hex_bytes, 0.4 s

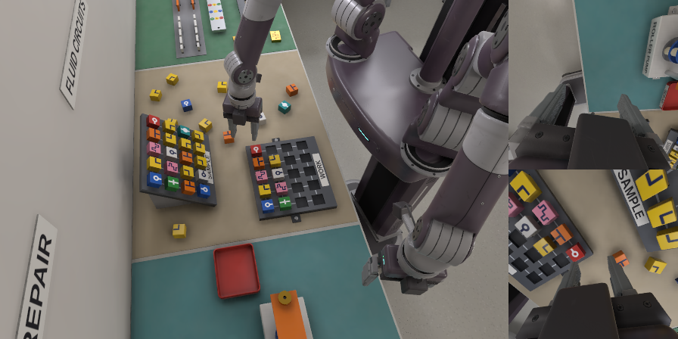R -45 791 632, 0 100 -6, -98 1 22, 50. L 255 701 194, 0 100 1, -100 0 9, 94. Base. Camera 868, -2 84 54, 100 2 0

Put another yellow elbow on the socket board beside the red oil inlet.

61DD1A7D77868D1D1B781800800800800800800000800800800
